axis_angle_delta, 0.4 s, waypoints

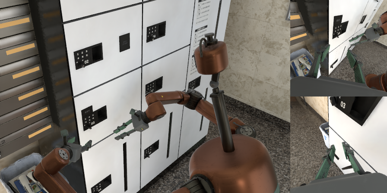R 708 204 873, 59 51 -63, 80 -50 35, 31. L 677 459 997, 52 -73 -44, -84 -54 -9, 70. Camera -218 990 1896, 57 -62 -54, -72 -69 2

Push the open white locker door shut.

right position: -4.4 0.0 0.7; rotation: -0.30 0.95 0.01 0.6; gripper: 6.0
left position: 0.0 0.0 0.0; rotation: 0.91 -0.08 0.41 0.1
